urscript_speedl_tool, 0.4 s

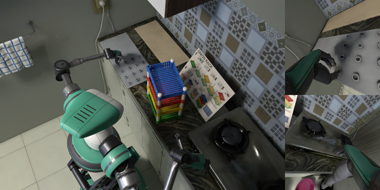R 247 1295 421, 0 100 1, 99 0 10, 96, tips 15 -12 123, 21 106 124, 4 106 125, -13 107 122, -28 104 102. L -207 1523 1295, 1 100 1, -31 1 -95, 17, tips 16 -30 124, 23 -64 125, 6 -62 125, -10 -40 60, -21 -40 54. Base. Camera 2438, -1 84 54, 100 1 0

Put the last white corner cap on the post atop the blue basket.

speedl(in_tool([0.000, 0.000, 0.000, 0.00, 0.00, 0.00]), a=5) # right
rq_move(0) # right
set_thumb([0.000, 0.000, 0.000]) # right
set_index([0.000, 0.000, 0.000]) # right
set_middle([0.000, 0.000, 0.000]) # right
set_ring([0.000, 0.000, 0.000]) # right
set_little([0.000, 0.000, 0.000]) # right
speedl(in_tool([0.109, 0.070, -0.182, 0.00, 0.00, 0.28]), a=5) # left
rq_move(249) # left
set_thumb([0.000, -0.010, -0.002]) # left
set_index([-0.001, 0.003, -0.002]) # left
set_middle([0.000, 0.007, -0.001]) # left
set_ring([0.000, -0.004, -0.007]) # left
set_little([-0.001, -0.003, -0.005]) # left
set_base([0.000, 0.000, 0.000])
